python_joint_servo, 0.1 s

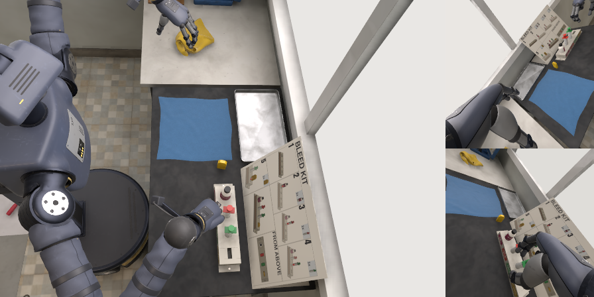R joints 52 70 -31 122 86 -79 8, 459 -268 1008, 0 0 -100, 79 61 0, 37, tips 15 21 125, 24 73 125, 6 73 125, -10 41 66, -21 39 59. L joints 6 125 9 114 133 -52 -8, 441 310 1134, 0 0 -100, -86 52 0, 96, tips 15 12 123, 21 -106 124, 4 -106 125, -13 -107 122, -28 -104 102. Torso joints 630. Base. Camera 368 -518 1995, 17 42 -89, 98 -16 11
right.servo_j([0.909, 1.216, -0.539, 2.129, 1.506, -1.383, 0.136])
right.gripper.move(0.037)
right.move_thumb(0.015, 0.021, 0.125)
right.move_index(0.024, 0.073, 0.125)
right.move_middle(0.006, 0.073, 0.125)
right.move_ring(-0.010, 0.041, 0.066)
right.move_little(-0.021, 0.039, 0.059)
left.servo_j([0.096, 2.183, 0.166, 1.991, 2.318, -0.905, -0.141])
left.gripper.move(0.096)
left.move_thumb(0.015, 0.012, 0.123)
left.move_index(0.021, -0.106, 0.124)
left.move_middle(0.004, -0.106, 0.125)
left.move_ring(-0.013, -0.107, 0.122)
left.move_little(-0.028, -0.104, 0.102)
torso.move(0.630)
base.move(0.000, 0.000, 0.000)

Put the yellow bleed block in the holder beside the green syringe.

right.servo_j([0.963, 1.040, -0.617, 2.073, 1.435, -1.424, 0.089])
right.gripper.move(0.028)
right.move_thumb(0.015, 0.026, 0.123)
right.move_index(0.023, 0.072, 0.125)
right.move_middle(0.006, 0.071, 0.125)
right.move_ring(-0.010, 0.041, 0.065)
left.servo_j([0.097, 2.182, 0.165, 1.991, 2.318, -0.905, -0.141])
